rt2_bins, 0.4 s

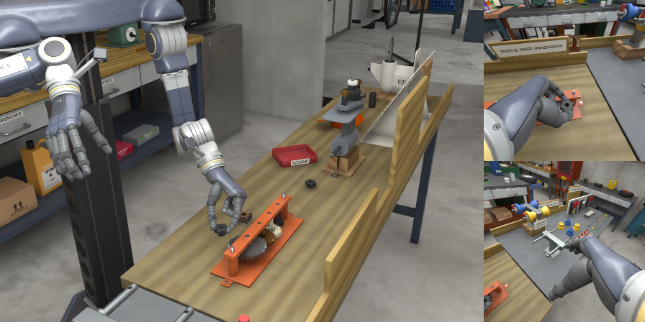R 443 -221 324, 40 24 -88, 64 -77 8, 96, tips 15 -12 123, 21 106 124, 4 106 125, -13 107 122, -28 104 102. L 544 8 106, 24 -50 -83, -90 -44 0, 12, tips 15 -27 124, 15 -64 125, 7 -45 63, -10 -43 56, -22 -42 51. Base. Camera 1270 -583 735, -66 60 -44, 68 73 -2

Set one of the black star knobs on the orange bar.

0 128 128 128 128 128 128 0 128 128 128 128 128 128 128 128 128 128 128 128 128 128 128 163 119 138 128 129 126 255 128 127 128 128 129 128 128 128 128 128 128 128 128 128 128 128 128 128
